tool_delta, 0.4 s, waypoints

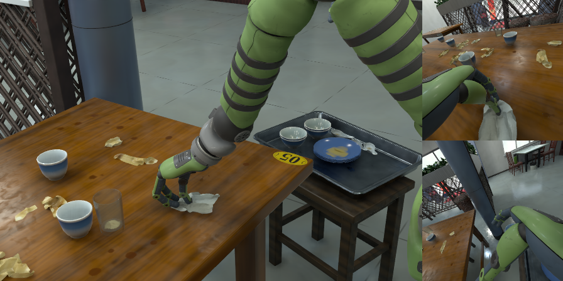R 262 379 1427, -59 66 -46, -56 8 83, 118, tips 15 -28 141, 23 110 144, 6 110 144. L -95 640 949, -3 96 28, 99 0 13, 12, tips 15 -28 146, 23 -54 144, 6 -55 143. Camera 1407, -2 47 88, 100 5 0

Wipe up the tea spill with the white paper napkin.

R500500500500500500500 L506526485500500500499t500500500i500500500m500500501
